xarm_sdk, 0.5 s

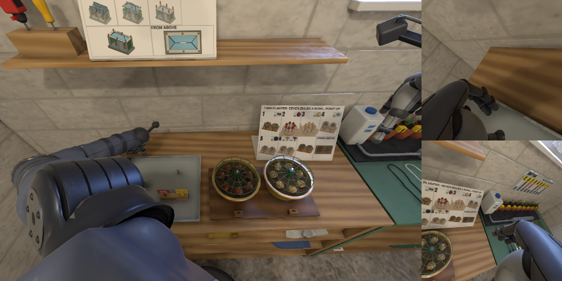R 553 -27 539, 0 0 -100, 100 0 0, 96, tips 15 -12 123, 21 106 124, 4 106 125, -13 107 122, -28 104 102. L 256 689 94, 3 1 -100, 21 -98 0, 30, tips 15 -24 124, 24 -69 125, 6 -70 125, -10 -40 66, -21 -39 60. Base. Head 43 47. Camera 108 54 774, 49 46 -73, 68 -73 0
right.set_servo_cartesian([553.0, -27.2, 538.6, -180.0, 0.0, 90.0])
right.set_gripper_position(850)
right.move_thumb(15.0, -12.0, 123.1)
right.move_index(21.1, 105.6, 124.2)
right.move_middle(4.0, 106.2, 125.3)
right.move_ring(-12.5, 106.7, 121.6)
right.move_little(-28.2, 104.4, 102.2)
left.set_servo_cartesian([256.3, 688.7, 94.4, 180.0, -1.5, 11.9])
left.set_gripper_position(269)
left.move_thumb(15.0, -24.1, 124.1)
left.move_index(23.6, -69.3, 125.3)
left.move_middle(6.3, -69.6, 125.5)
left.move_ring(-9.9, -39.9, 65.7)
left.move_little(-21.4, -38.8, 59.7)
base.move(0.0, 0.0, 0.0)
head.move(43.1, 47.3)

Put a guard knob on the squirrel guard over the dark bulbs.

right.set_servo_cartesian([553.3, -27.3, 538.6, -180.0, 0.0, 90.0])
left.set_servo_cartesian([200.7, 761.4, 52.2, 180.1, 0.0, 34.5])
left.move_thumb(15.2, -24.1, 124.1)
left.move_index(23.5, -69.9, 125.2)
left.move_middle(6.3, -69.5, 125.5)
left.move_ring(-9.9, -39.9, 65.6)
left.move_little(-21.2, -38.7, 59.8)
base.move(0.0, 0.2, 0.0)
